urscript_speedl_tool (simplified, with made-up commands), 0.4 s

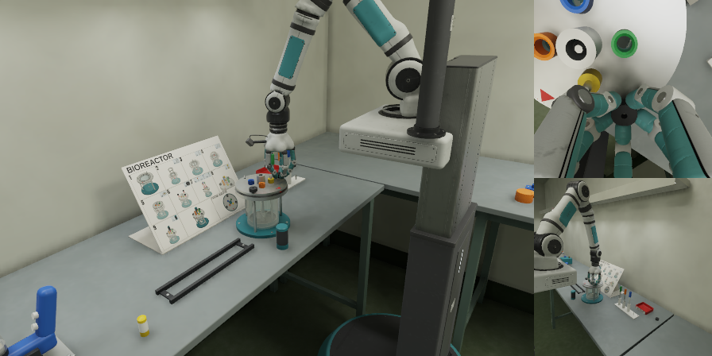R 25 493 1240, 0 100 -1, 77 1 64, 22, tips 0 -17 147, 17 -5 146, 12 16 147, -11 16 146, -17 -5 147. Base. Camera 673, -1 38 92, 100 4 0

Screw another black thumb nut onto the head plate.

speedl(in_tool([0.002, 0.002, 0.000, 0.00, 0.01, 1.67]), a=5)
rq_move(244)
set_thumb([0.000, 0.000, 0.000])
set_index([0.000, 0.000, 0.000])
set_middle([0.000, 0.000, 0.000])
set_ring([0.000, 0.000, 0.000])
set_little([0.000, 0.000, 0.000])
set_base([0.000, 0.000, 0.000])
